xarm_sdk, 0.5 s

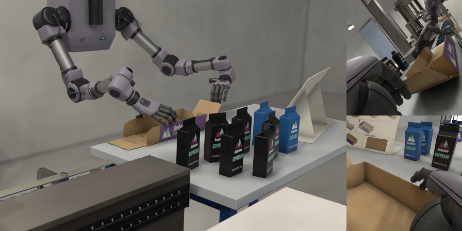R 585 -68 867, -13 54 -83, 94 34 8, 96, tips 13 -38 106, 29 132 105, 5 132 106, -19 133 102, -45 125 81. L 584 329 882, 21 -47 -86, -34 79 -52, 28, tips 15 -27 125, 23 -70 126, 5 -70 126, -13 -69 122, -33 -68 109. Base. Camera 1880 -1417 1354, -65 72 -24, 74 67 3
right.set_servo_cartesian([584.6, -67.9, 866.7, 174.7, -33.2, 113.0])
right.set_gripper_position(850)
right.move_thumb(13.4, -37.8, 106.3)
right.move_index(29.0, 132.1, 104.8)
right.move_middle(5.0, 132.0, 105.9)
right.move_ring(-19.0, 133.0, 101.6)
right.move_little(-45.0, 125.2, 81.4)
left.set_servo_cartesian([583.7, 329.0, 881.7, -148.9, 0.2, -156.5])
left.set_gripper_position(247)
left.move_thumb(15.2, -26.8, 124.7)
left.move_index(22.5, -69.8, 125.7)
left.move_middle(5.0, -69.6, 125.6)
left.move_ring(-12.7, -69.2, 122.0)
left.move_little(-32.5, -68.3, 109.4)
base.move(0.0, 0.0, 0.0)

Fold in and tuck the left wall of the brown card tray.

right.set_servo_cartesian([577.9, -65.3, 852.7, 177.0, -34.3, 110.9])
right.move_thumb(14.3, -34.9, 108.3)
right.move_index(29.5, 132.1, 104.7)
right.move_middle(5.0, 127.5, 108.8)
right.move_ring(-19.0, 132.3, 102.2)
right.move_little(-44.0, 124.1, 83.3)
left.set_servo_cartesian([585.8, 283.3, 867.6, -142.6, 0.2, -159.6])
left.set_gripper_position(141)
left.move_thumb(15.3, -32.8, 123.5)
left.move_index(22.1, -62.1, 124.7)
left.move_middle(5.0, -63.1, 125.0)
left.move_ring(-12.6, -63.5, 122.0)
left.move_little(-31.5, -64.1, 109.3)
